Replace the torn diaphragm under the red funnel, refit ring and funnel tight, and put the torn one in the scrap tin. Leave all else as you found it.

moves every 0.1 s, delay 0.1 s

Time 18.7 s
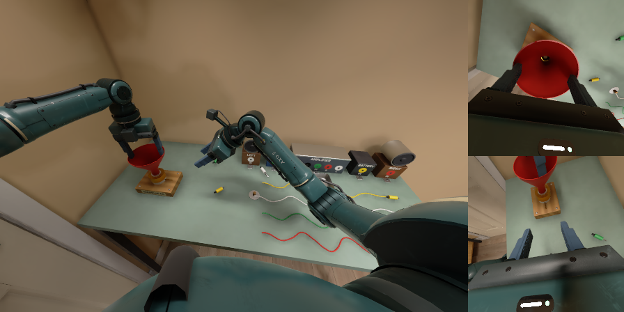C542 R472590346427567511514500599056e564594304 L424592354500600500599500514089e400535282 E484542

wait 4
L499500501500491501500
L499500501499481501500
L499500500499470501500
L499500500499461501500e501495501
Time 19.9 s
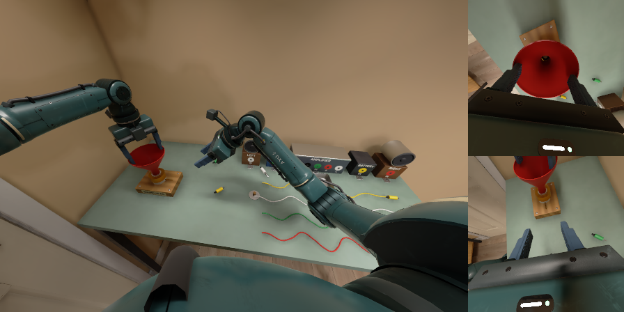C542 R472591346427567511514500599056e564594305 L424592354501600501560498580090e400534282 E484542

L499500500497443502500
L500500500496443502500
L500500500496443501500
L500500500496443501500e507496505
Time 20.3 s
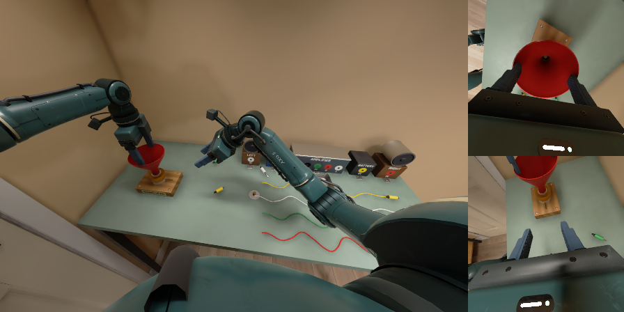C542 R472590346427567511514500599056e564594305 L424592354500600502472498596089e399533282 E484542

L500500500496443500500
L500500500496443500500
L500501501497443499500e505497503
L500501501497443499500
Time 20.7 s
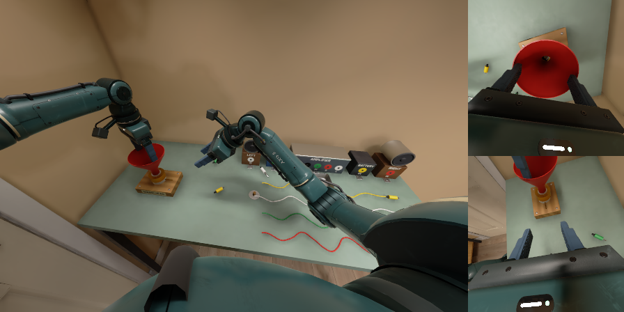C542 R472590346427567511514500599056e564594305 L423591354499600501410498544090e400531282 E484542

L500501501498443499500
L500501501498443499500
L500501501499443499500e502496501
L500501501499444499500
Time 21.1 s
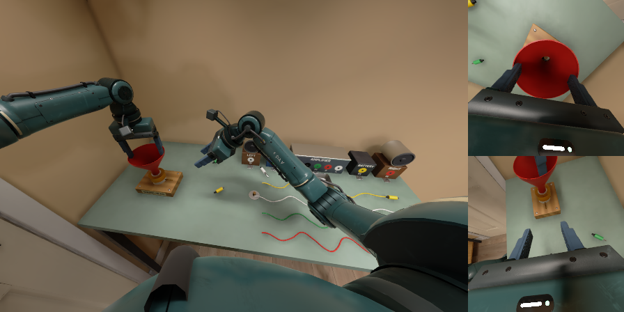C542 R472591346427567511514500599056e564594305 L423591354499600500404499473090e401531283 E484542

L500501501499444500500
L500501501499443500500
L500501501499443500500e502497502
L500501501498443500500
